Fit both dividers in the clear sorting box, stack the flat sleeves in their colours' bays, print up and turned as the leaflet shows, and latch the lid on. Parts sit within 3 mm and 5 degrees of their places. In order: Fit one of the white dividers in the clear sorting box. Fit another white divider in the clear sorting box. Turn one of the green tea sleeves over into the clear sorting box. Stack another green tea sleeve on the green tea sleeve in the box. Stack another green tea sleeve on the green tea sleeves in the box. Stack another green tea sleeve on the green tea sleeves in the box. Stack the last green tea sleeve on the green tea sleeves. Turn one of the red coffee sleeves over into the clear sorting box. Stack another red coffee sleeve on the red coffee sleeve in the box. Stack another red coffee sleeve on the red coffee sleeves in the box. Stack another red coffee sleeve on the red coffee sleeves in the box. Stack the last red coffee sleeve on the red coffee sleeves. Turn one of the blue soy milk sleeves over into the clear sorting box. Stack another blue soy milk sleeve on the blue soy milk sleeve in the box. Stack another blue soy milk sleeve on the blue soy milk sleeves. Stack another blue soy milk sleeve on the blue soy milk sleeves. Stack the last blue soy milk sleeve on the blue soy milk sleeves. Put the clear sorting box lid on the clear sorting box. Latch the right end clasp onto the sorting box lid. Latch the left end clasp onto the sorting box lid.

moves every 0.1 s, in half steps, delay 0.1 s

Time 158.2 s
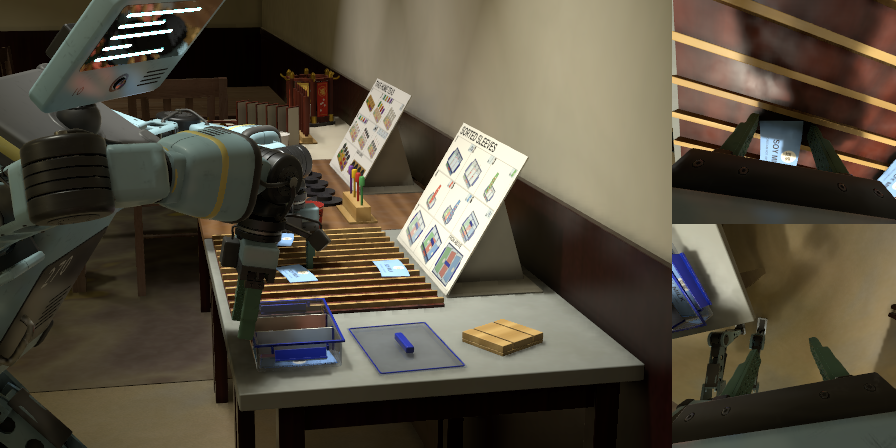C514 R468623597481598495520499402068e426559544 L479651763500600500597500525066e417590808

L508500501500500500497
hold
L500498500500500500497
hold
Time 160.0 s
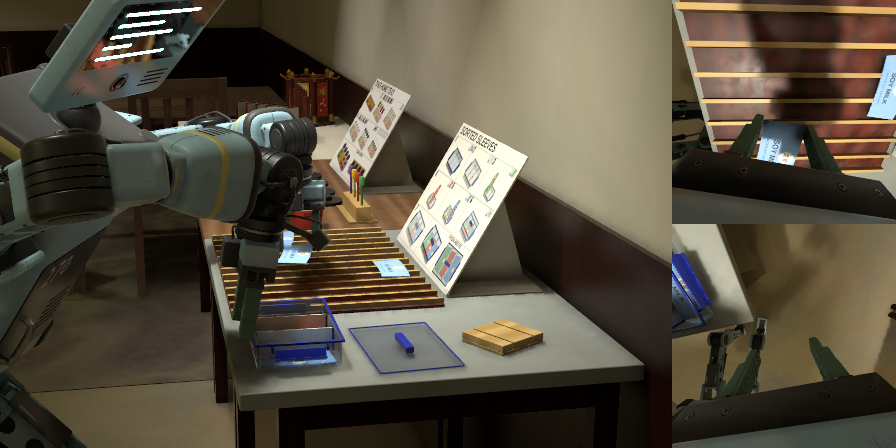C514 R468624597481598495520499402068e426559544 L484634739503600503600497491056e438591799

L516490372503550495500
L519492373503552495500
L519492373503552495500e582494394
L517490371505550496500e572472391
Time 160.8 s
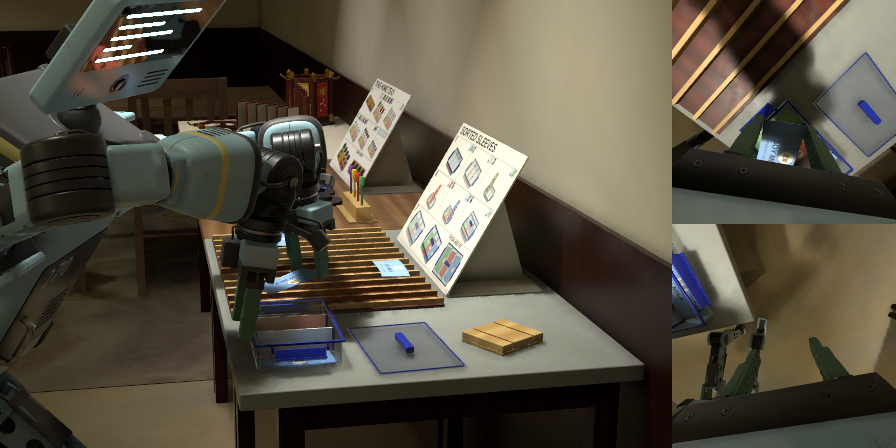C514 R468624597481598495520499402068e426559544 L491630683512599505565496424056e473588756

L517490374503550495500e520488384
L516492385503546495500e510490394
L514496402503538495500e502490409
L510508436502526496500e499500444
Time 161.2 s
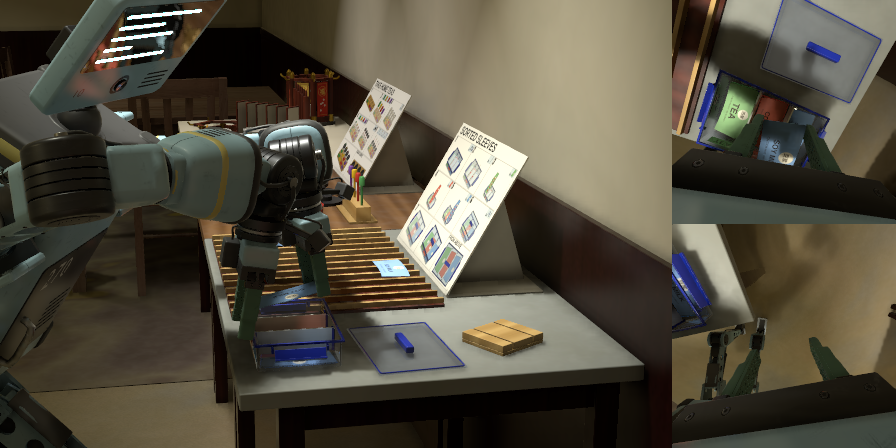C514 R468624597481598495520499402068e426559544 L495628656517599503533497406056e478585730

L505522468499514498500e500508477
L504522492
hold
hold
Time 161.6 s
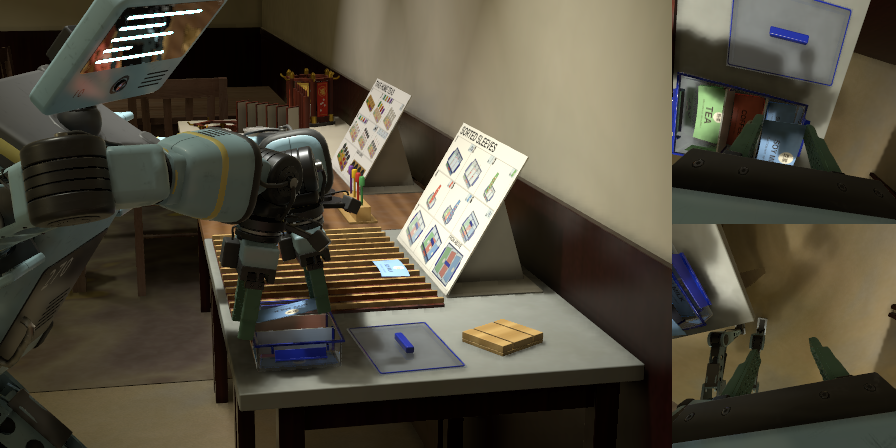C514 R468623597481598495520499402068e426559544 L496631647519598501520497402056e478586722

L498500501
hold
hold
hold
L506512501500500497500
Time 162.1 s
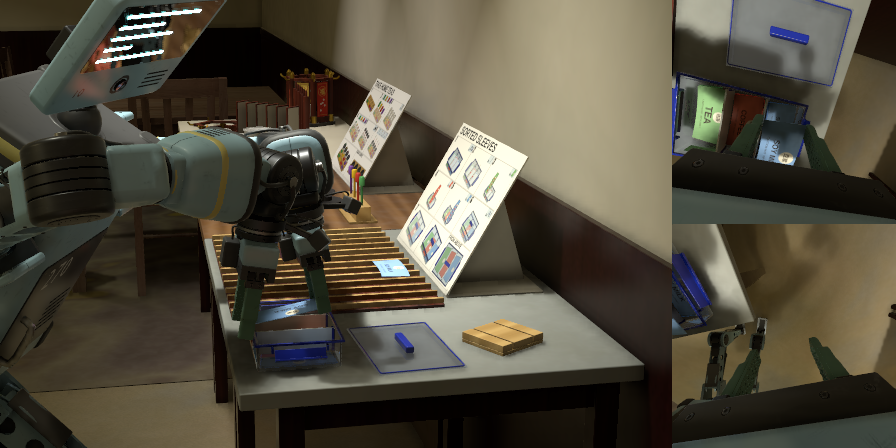C514 R468623597481598495520499402068e426559544 L496631647518598501521497402056e478586722

L511526501499500496500
L510536503
L504538502
L500532500
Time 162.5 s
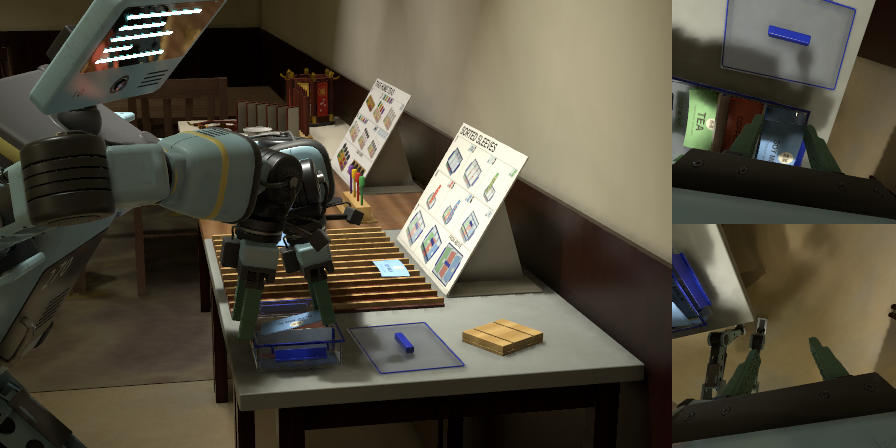C514 R468624597481598495520499402068e426559544 L498637647520598501521496402056e478588723

L499522498
L500512500
L500504500500500500512
hold
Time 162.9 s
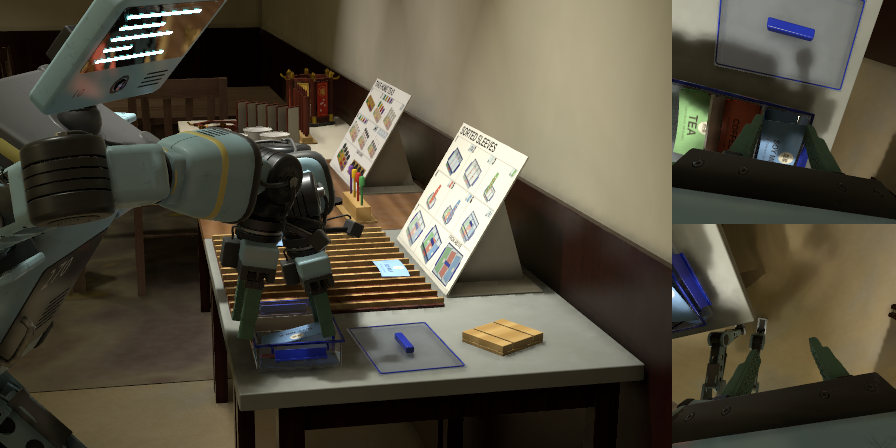C514 R468623597481598495520499402068e426559544 L498641647520598501521496402056e478591723

hold
hold
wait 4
L500478500
L502460509500498500500
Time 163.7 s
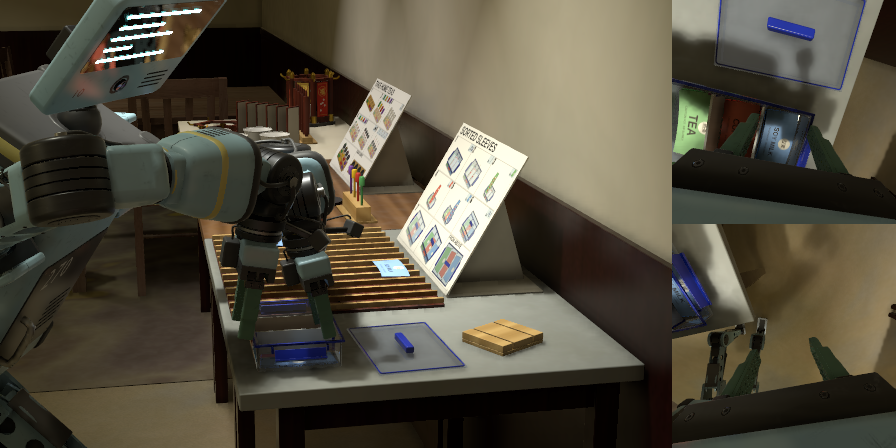C514 R468624597481598495520499402068e426559544 L498641647520598501521496402068e478591723

L510462541498486501500
L520478579497472502500e499486570
L528490606495462504500
L530498617495458504500
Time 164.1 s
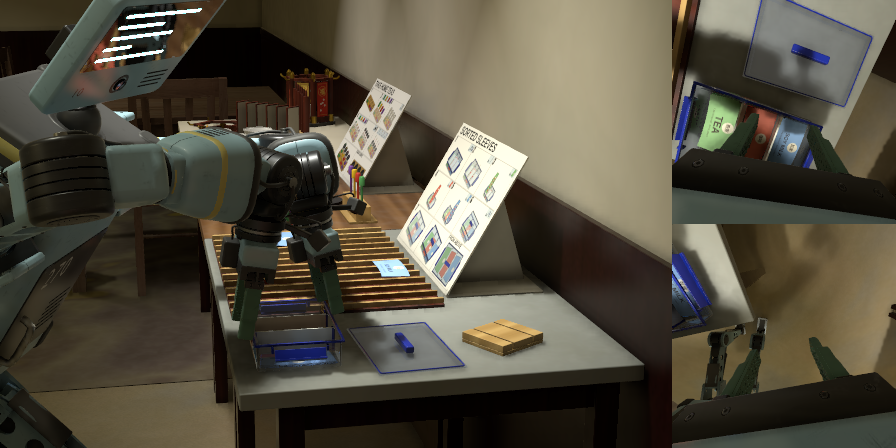C514 R468623597481598495520499402068e426559544 L501633659519598502534495406068e478588731

L529502620495456507500
L530502622495456507500e476504596
L530502622497456505500e471500589
L530502622497456505500e466504586
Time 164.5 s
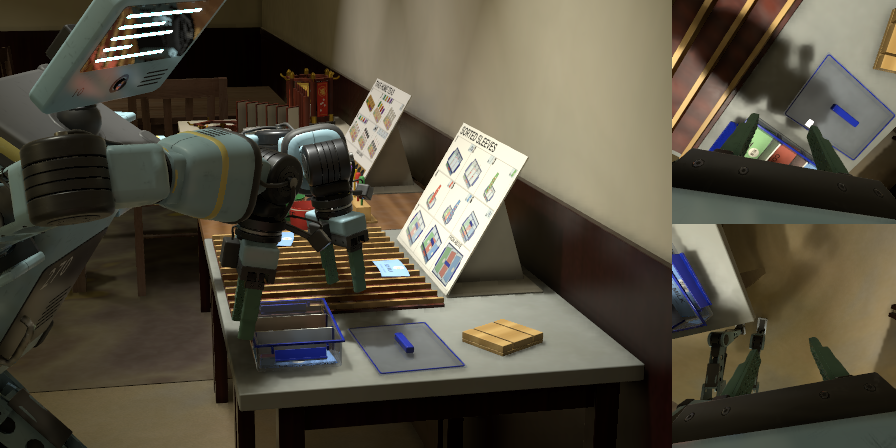C514 R468624597481598495520499402068e426559544 L507634685514599503563493422068e474589752

L531502619495458504500e462504581
L530502622495458504500e462502574
L529500620497456505500e460502568
L529500620497456505500e461500560
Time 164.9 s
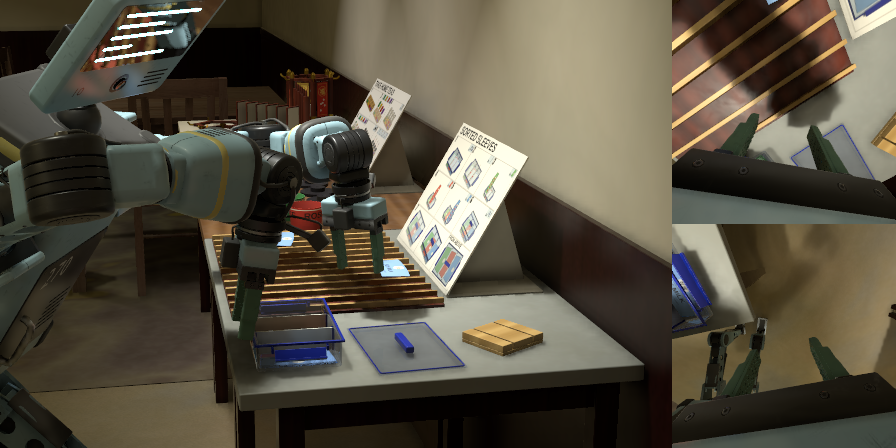C514 R468624597481598495520499402068e426559544 L514634711510599504584494447068e466590770

L531502619497458505500e463500550
L531502619497458505500e465500543
L532502620497456505500e467502536
L531502619495456504500e472502530
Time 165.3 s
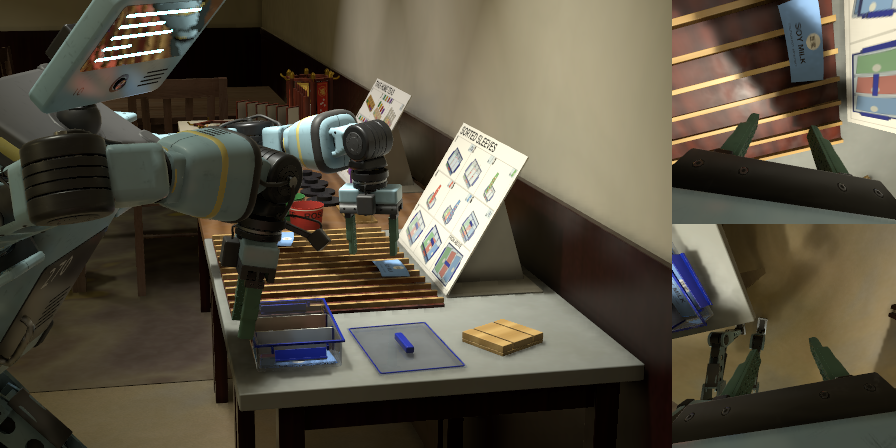C514 R468623597481598495520499402068e426559544 L520634737504600503597496477068e458590782

L531502619497456502500e482496522
L530506614498458504500e484496515
L526518597498466504500
L519532575497474502500
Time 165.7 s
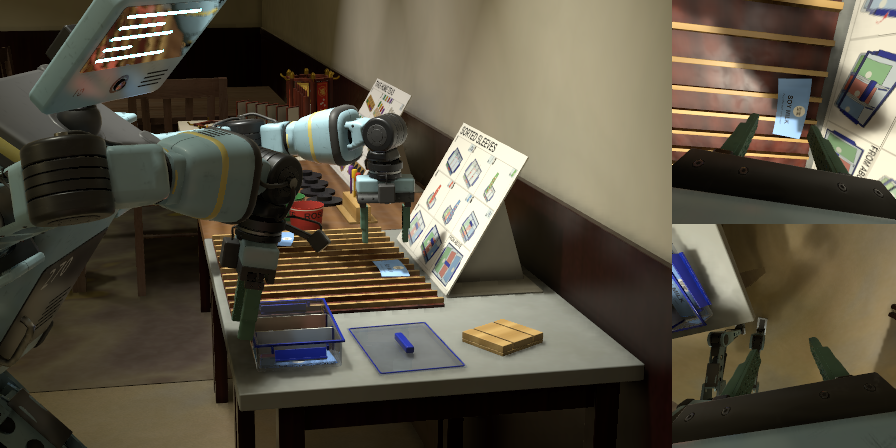C514 R468623597481598495520499402068e426559544 L526635762501600500600499509068e454590786

L510542541498486501500
L504538515502494499500
L501522502
hold
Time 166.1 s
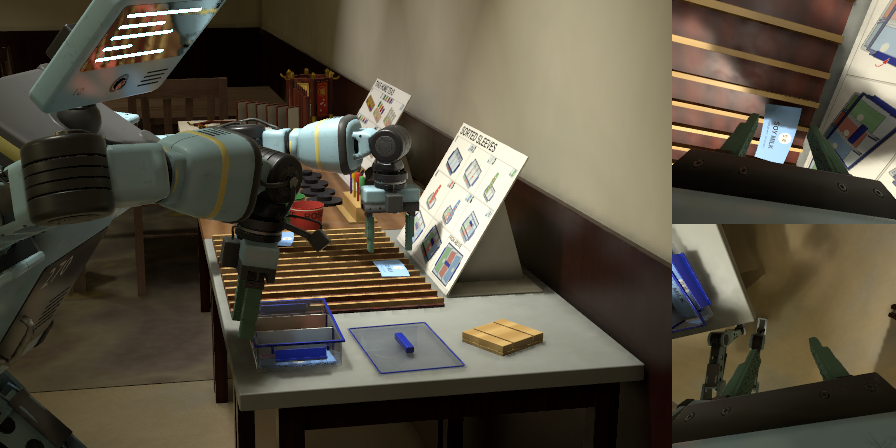C514 R468624597481598495520499402068e426559544 L528643770500600500598500518068e453592787

hold
hold
hold
L495512504
L491524507498498501500
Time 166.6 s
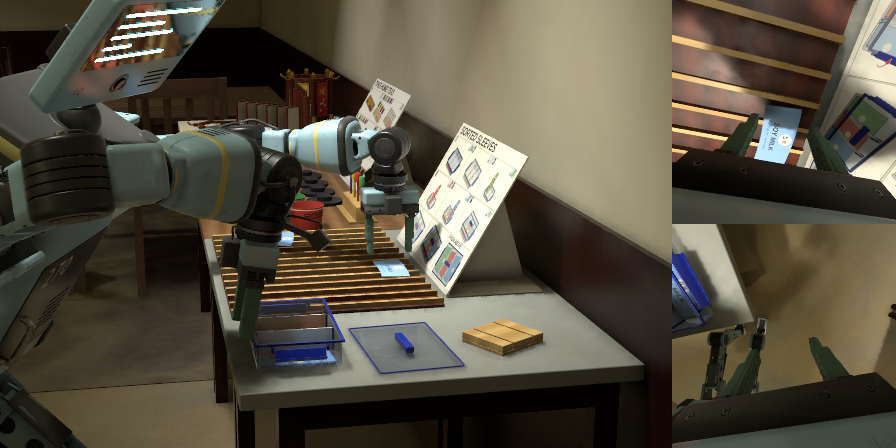C514 R468623597481598495520499402068e426559544 L528644770500600500598500518068e453593787

L493528508
L498526501500500500497
L500520500500500500496
L500514500500500500500
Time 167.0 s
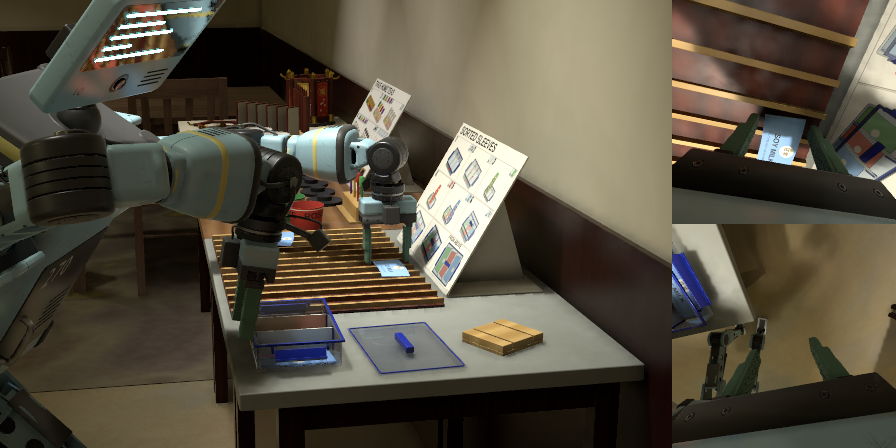C514 R468623597481598495520499402068e426559544 L527649771500600500598500519068e452595788

L500508500
hold
hold
L500500500500500500497
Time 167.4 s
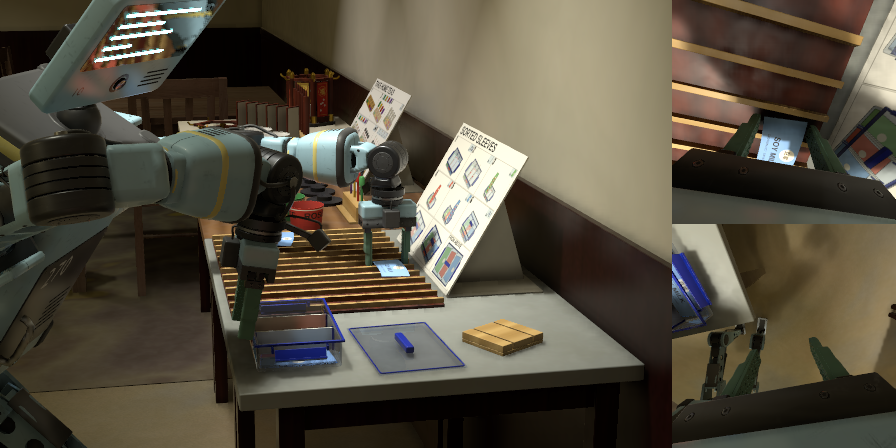C514 R468623597481598495520499402068e426559544 L527651771500600500598500519064e452596788

hold
L500500500500500500497
hold
L500500500500500500497
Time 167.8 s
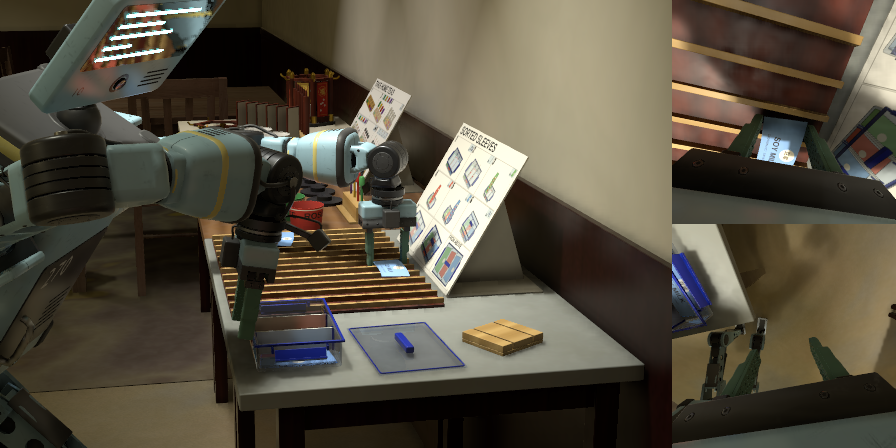C514 R468623597481598495520499402068e426559544 L527651771500600500598500519058e452596788

hold
hold
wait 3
L500478500
L499454496500502500500
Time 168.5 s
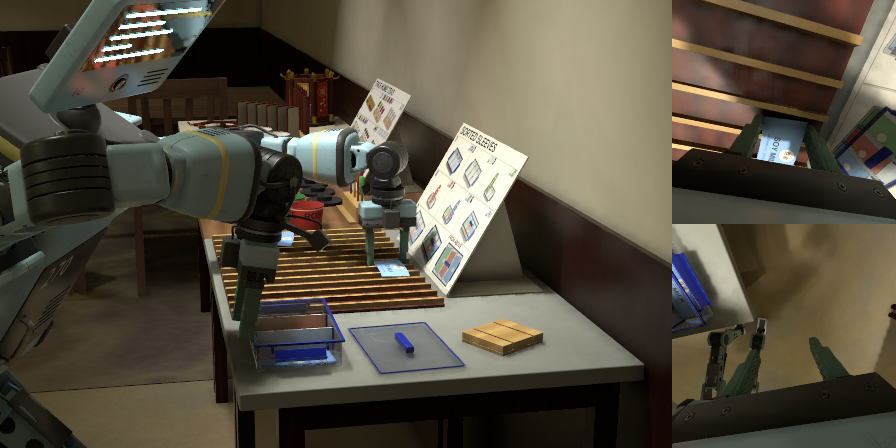C514 R468623597481598495520499402068e426559544 L527651771500600500598500519056e452596788

L494432477502508499500
L487426452502518499500e504468499
L478446418503530498500
L472472392505538496500
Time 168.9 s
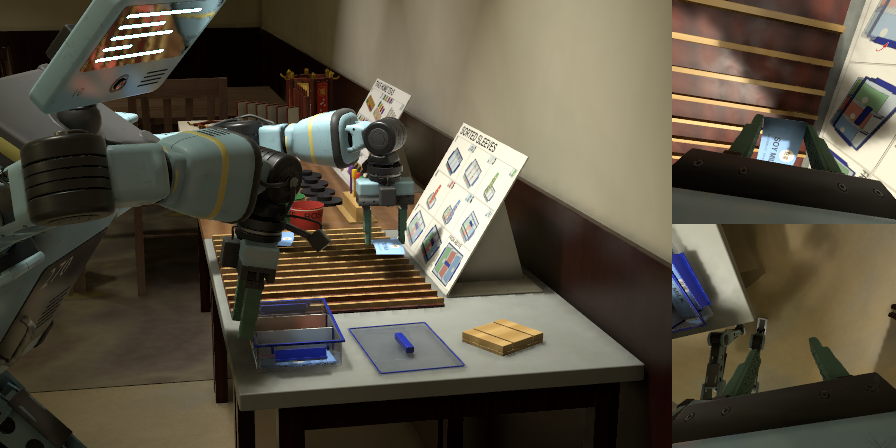C514 R468624597481598495520499402068e426559544 L525636764501600500600499509056e452591788

L468488380505542496500
L470490378503544498500
L470492378503544498500e533498464
L468492377503544498500e534494460
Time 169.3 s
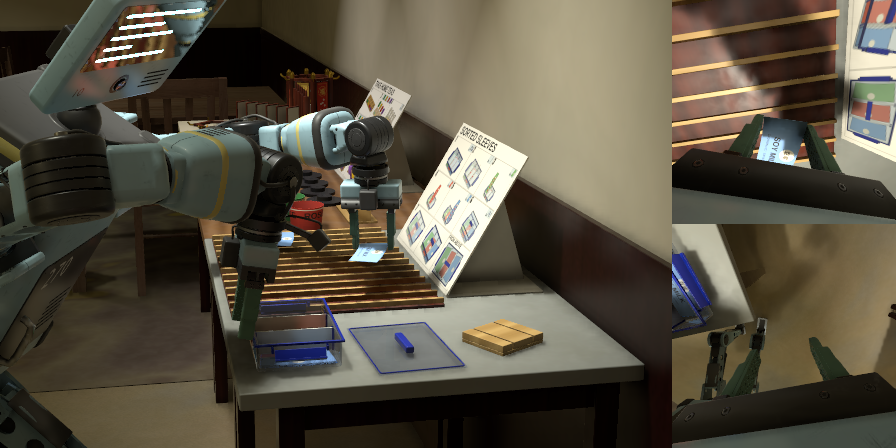C514 R468623597481598495520499402068e426559544 L519633738504600503597496477056e456590784

L467492375503544498500e538494452
L468492377505544496500e540496445
L468490377505544496500e541494436
L470492378503544498500e542496428
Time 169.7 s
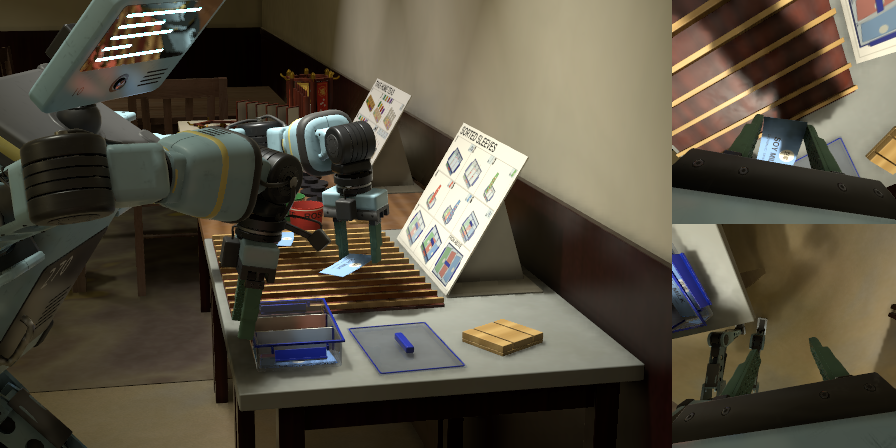C514 R468624597481598495520499402068e426559544 L512632711509600505585495447056e464589774

L471490377503544498500e540492422
L468492377505544496500e539492410
L468490377503542495500e533490407
L468492377502542496500e526490408
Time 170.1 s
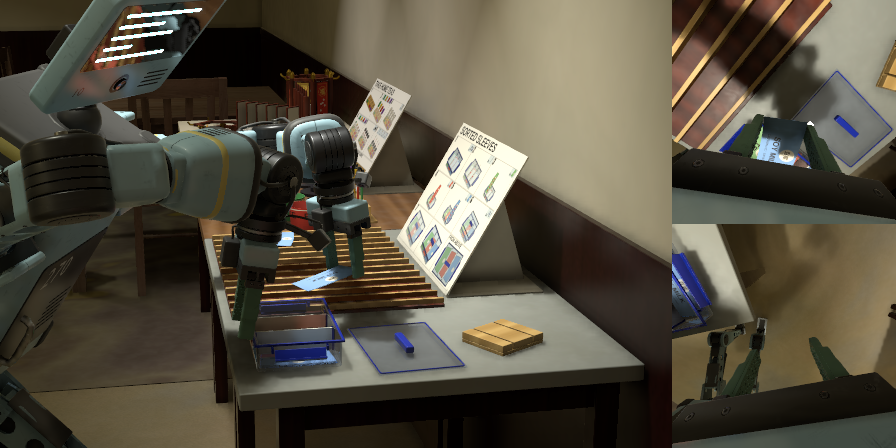C514 R468623597481598495520499402068e426559544 L505629685513599505562496422056e473588756

L470492376503544498500e521490399
L471490380505544496500e514488396
L473494389505540496500e508492404
L476498406502532496500e502492419
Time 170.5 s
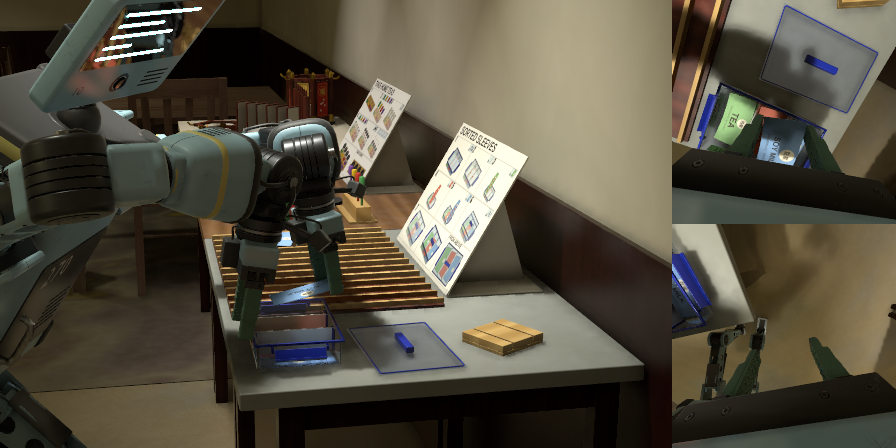C514 R468624597481598495520499402068e426559544 L499628658517599503534497406056e478585734

L484510438500522497500
L492520471499512498500
L498518491
hold
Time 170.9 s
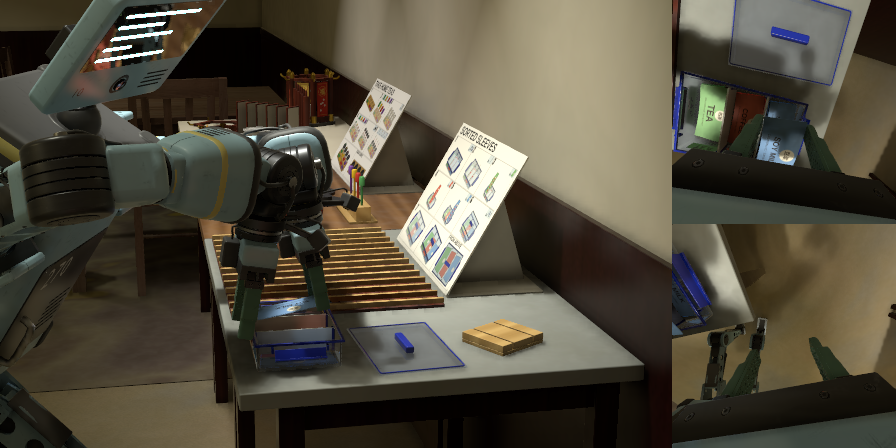C514 R468623597481598495520499402068e426559544 L496630647518598501521497402056e478585722

L500500500
hold
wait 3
L504514502500500497500
L510528503502500496500
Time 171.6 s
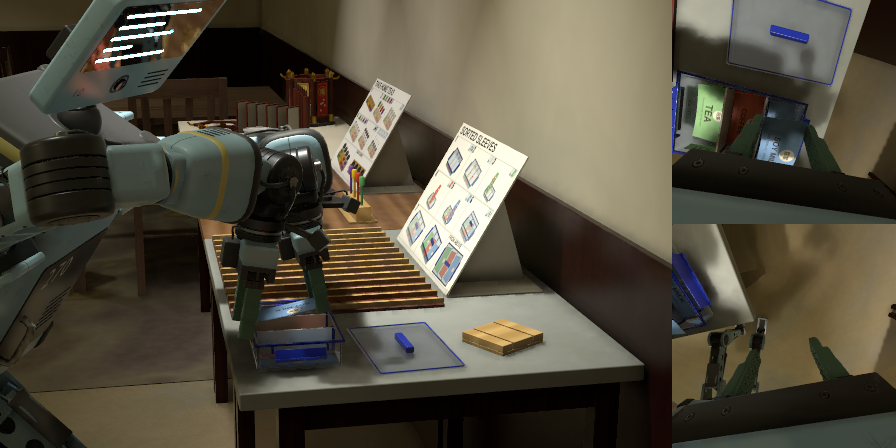C514 R468623597481598495520499402068e426559544 L496631647518598501521497402056e478586722

L507538502
L503538500
L500530500499500498500
L500522500
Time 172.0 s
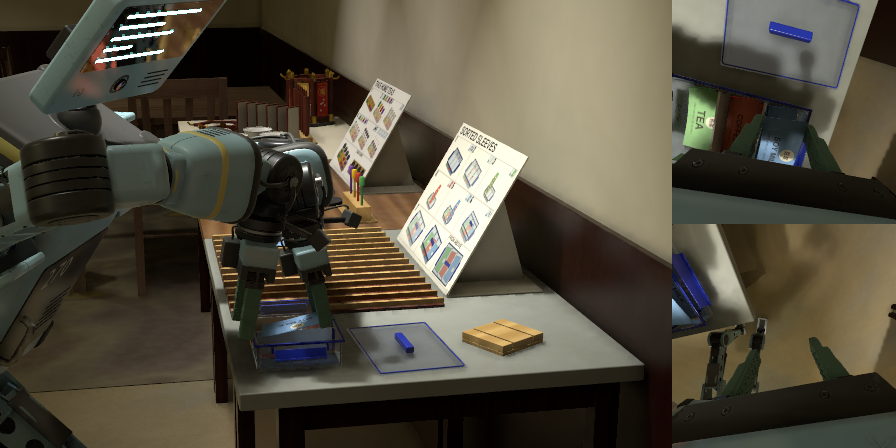C514 R468624597481598495520499402068e426559544 L497638647520598502521498402056e478589722

L500512500
L500504500500500500512
hold
hold
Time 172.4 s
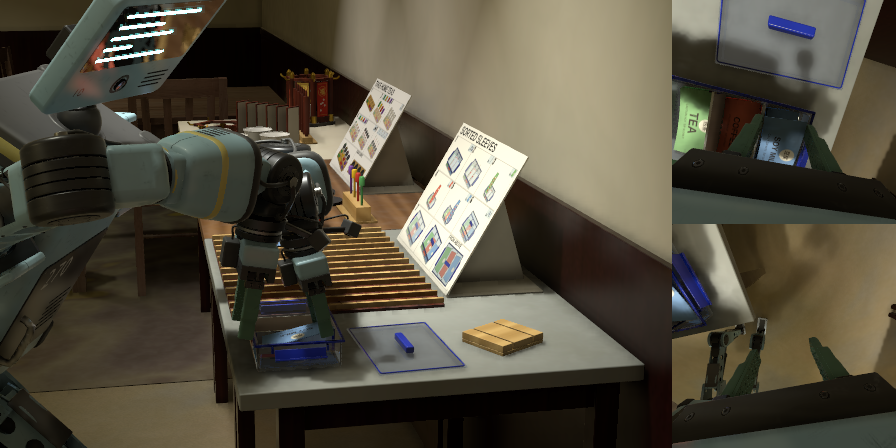C514 R468623597481598495520499402068e426559544 L497641647521598501521497402064e478591723

hold
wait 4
L500478503
L499458511500498500500
L493460549498490501500e501476546
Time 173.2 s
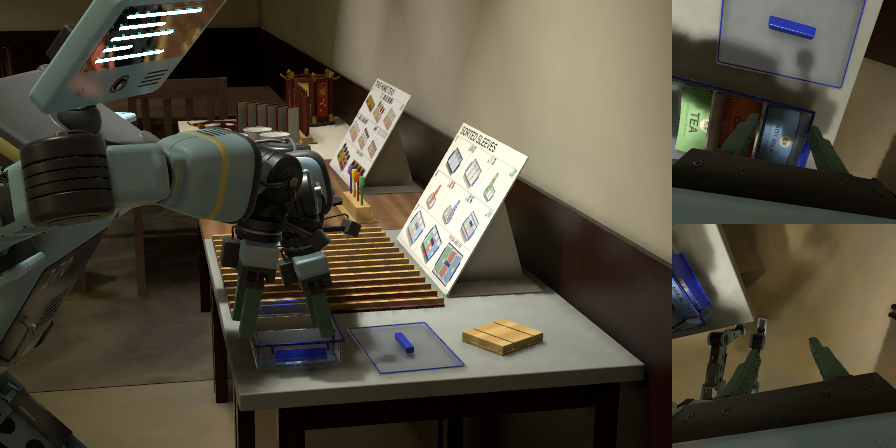C514 R468624597481598495520499402068e426559544 L497639647521598501521497402068e478591723

L486478591498478504500e497488587
L484492621498472504500e492500612
L481500630498470504500e482508622
L479502634495468504500e470510626
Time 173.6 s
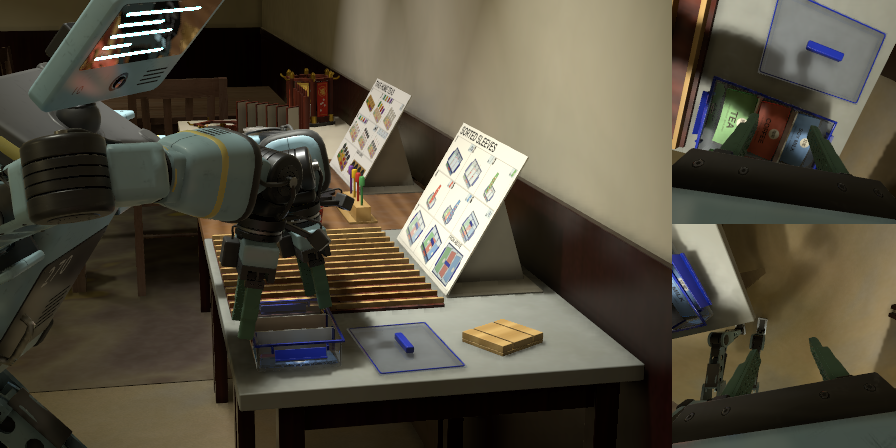C514 R468624597481598495520499402068e426559544 L495633664519598502534496406068e477588739

L481500633495468504500e459506622
L479504634498468504500e448506624
L479502634498468504500e437504617
L480502631497470505500e425502614
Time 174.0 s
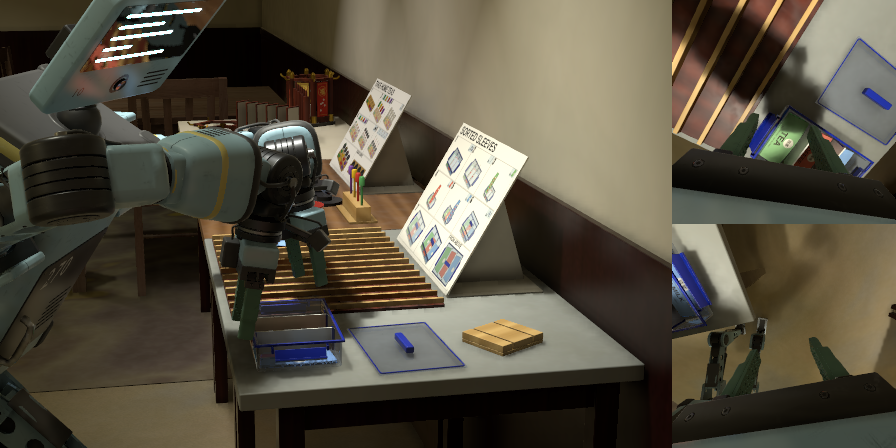C514 R468623597481598495520499402068e426559544 L490633693516599504555494416068e469589766

L481502633497470505500e412498611
L481500633498468504500
L480502631498468504500
L481502633498470504500
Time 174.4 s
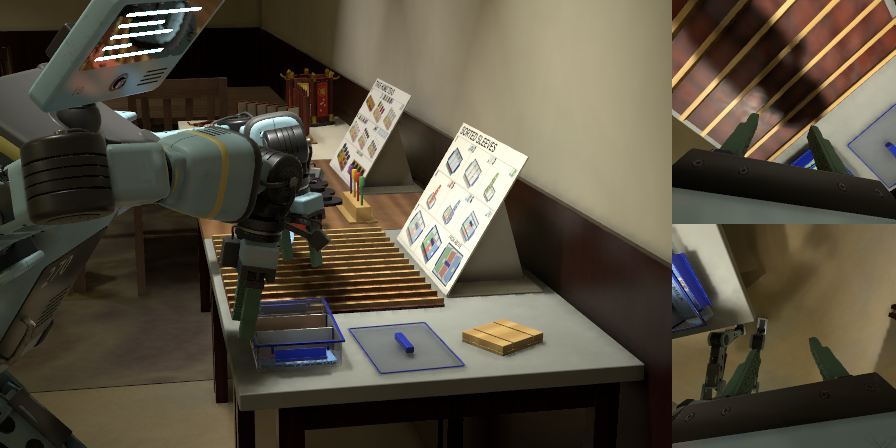C514 R468623597481598495520499402068e426559544 L486634722512599504573494431068e450589790

L481500633497470505500
L480500631497470505500
L481502630498468504500
L481502630498468504500
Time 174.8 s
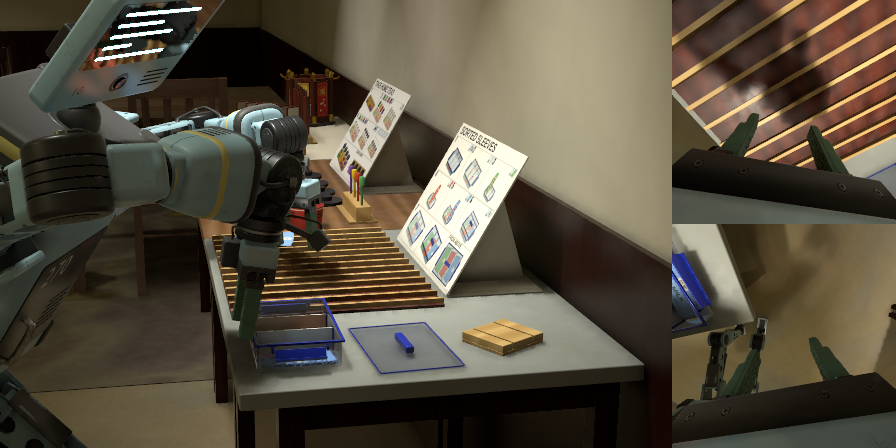C514 R468624597481598495520499402068e426559544 L481634750508600504586495450068e426589805

L482500632498470504500
L481500633497470502500e417494518
L481500630497468502500e428496509
L481502630498468504500e441500506
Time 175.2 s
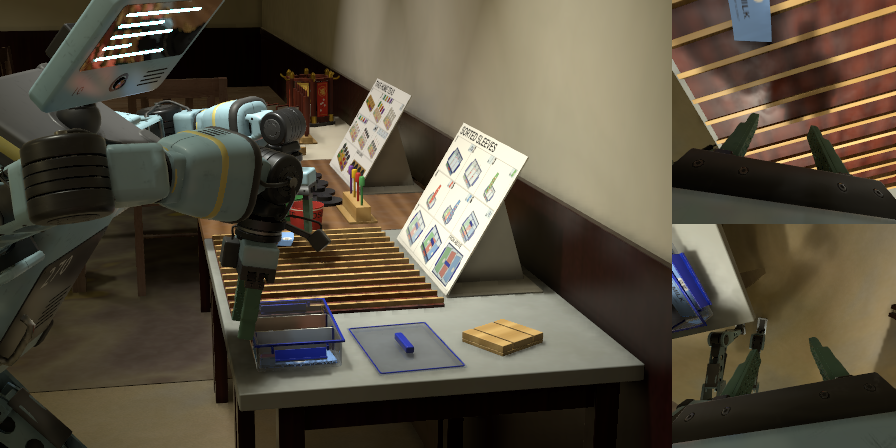C514 R468624597481598495520499402068e426559544 L477634779505600503596496471068e406586810

L481502633498470504500
L482502632498470504500
L483504629498470504500
L485518612498474504500
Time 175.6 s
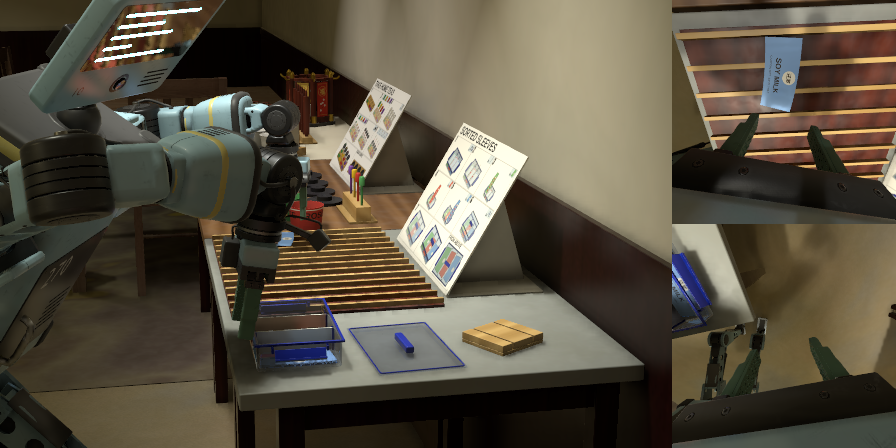C514 R468623597481598495520499402068e426559544 L473634807502600501600499494068e396586811

L487532590498478501500
L493540552
L498538520503496500500
L503524500
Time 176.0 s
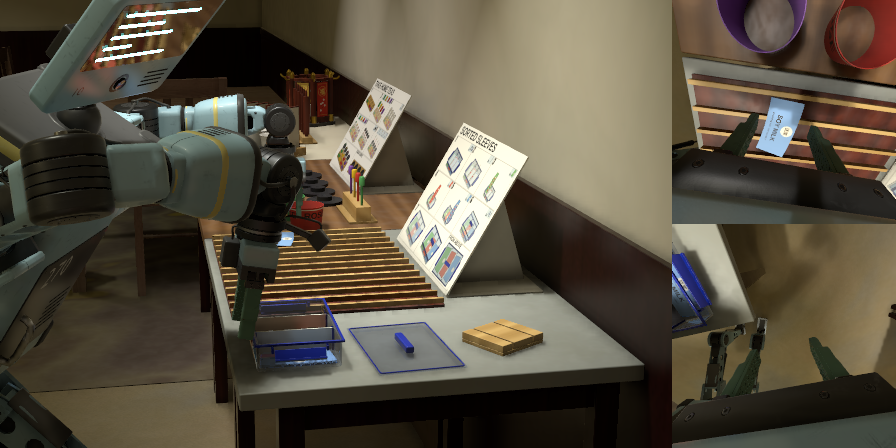C514 R468623597481598495520499402068e426559544 L470640827500600499600500510068e394585811

L503508498500500500500
Le500506500
L499500498
hold
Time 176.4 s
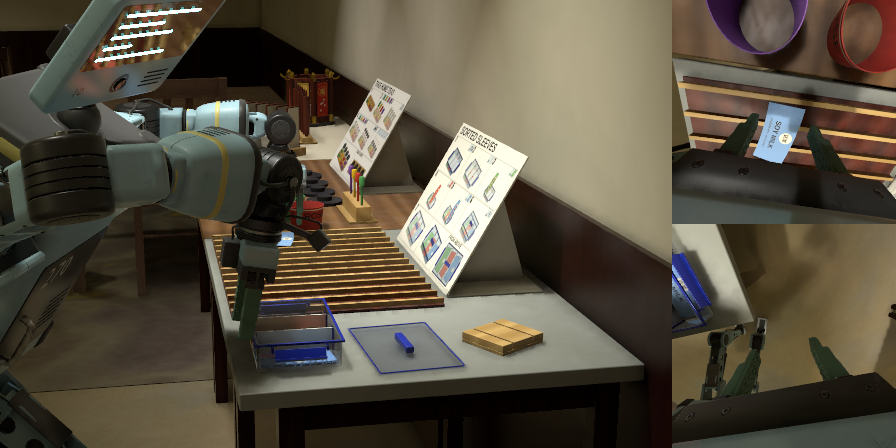C514 R468624597481598495520499402068e426559544 L470643827500600499599500510068e395585811

L500500500
hold
hold
L499512506500498500500
L497524510500496500500
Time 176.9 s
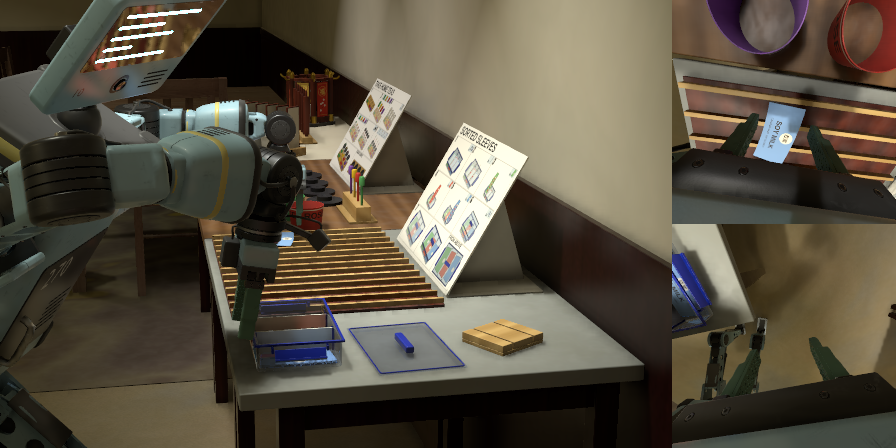C514 R468623597481598495520499402068e426559544 L470643827500600500599500510068e395586811

L496528508
L500526503
L500520500
L500514500
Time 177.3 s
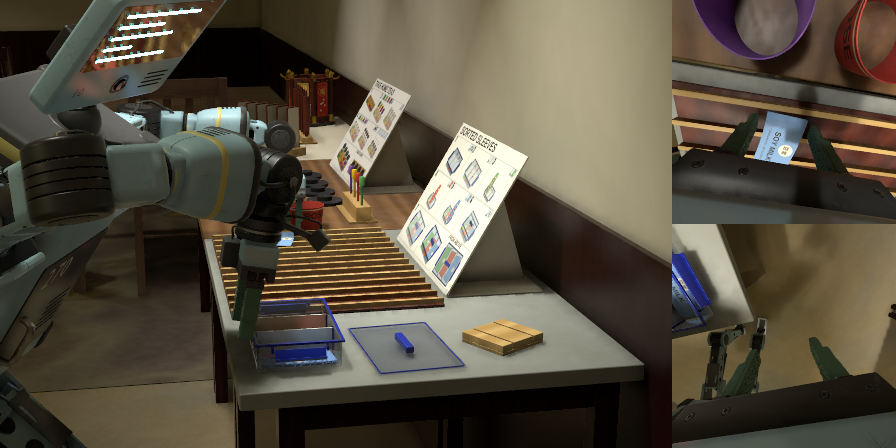C514 R468623597481598495520499402068e426559544 L469649828500600500599500512068e395586811

L497508500
L494502499500500500497
L492500499
L492500499500500500497
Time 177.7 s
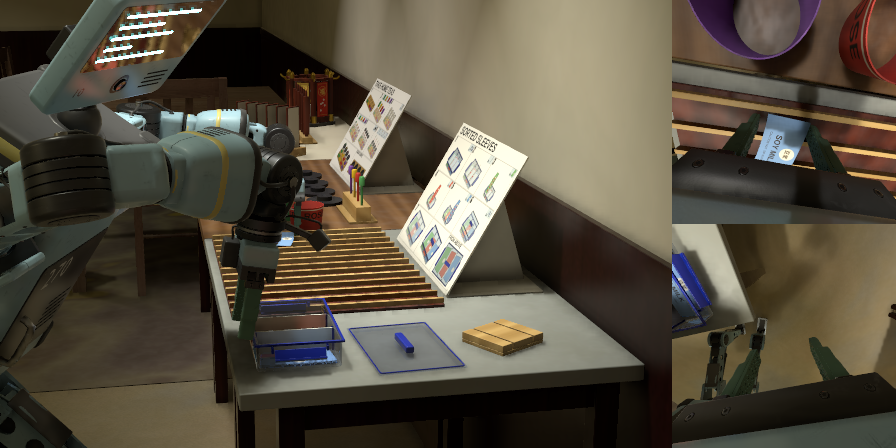C514 R468623597481598495520499402068e426559544 L469650828500600500599500512065e395586811

hold
L499500498500500500497
hold
L500500500500500500497
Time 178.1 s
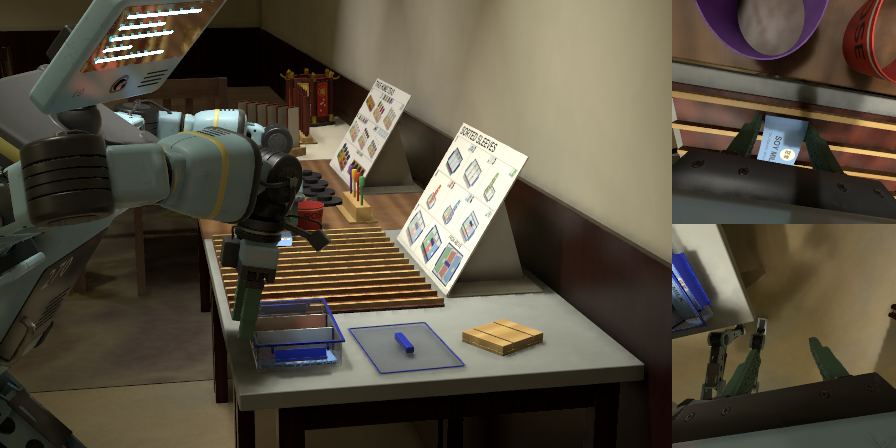C514 R468623597481598495520499402068e426559544 L468651828500600500599500512059e394586811

hold
L500500500500500500497
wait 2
L500478500500500500496
L500454497500500500508
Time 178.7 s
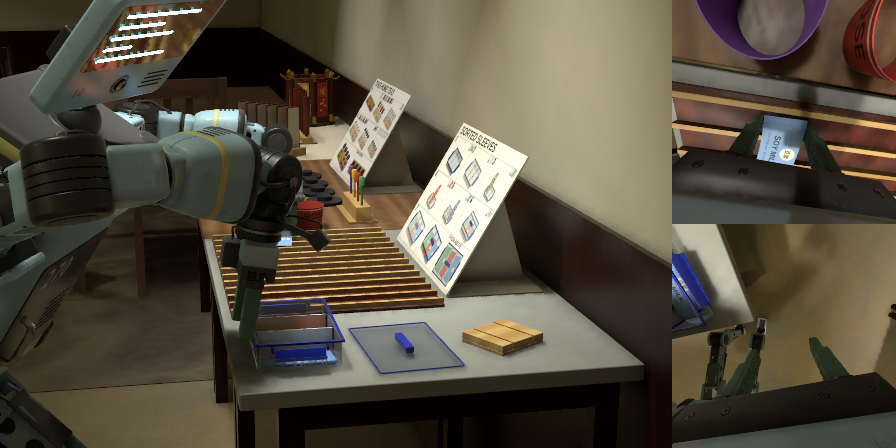C514 R468623597481598495520499402068e426559544 L468650828500600500599500512056e394585811

L504434476502506499500e496504501
L508428450502512499500
L514446418502520499500
L515474391502526499500
